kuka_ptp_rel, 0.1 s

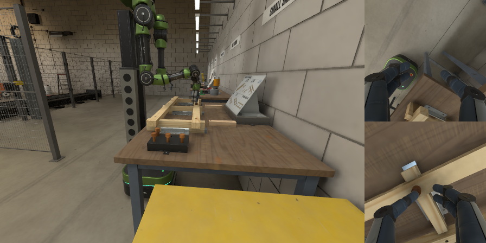R joints -10 -6 111 31 -85 123, 430 -105 111, -2 -5 -100, -34 -94 6, 28, tips 0 -22 144, 12 23 146, -12 23 146. L joints 102 -1 112 38 -95 117, 67 613 147, 0 0 -100, 87 50 0, 60, tips 0 39 146, 12 -38 146, -12 -38 147. Torso joints 719. Base. Camera 440 -1326 306, -9 95 -29, 99 10 1

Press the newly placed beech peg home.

R: PTP_REL {A1 0.00, A2 0.10, A3 0.76, A4 -0.04, A5 -0.73, A6 0.44}
R: GRIP(32.4)
L: GRIP(60.5)
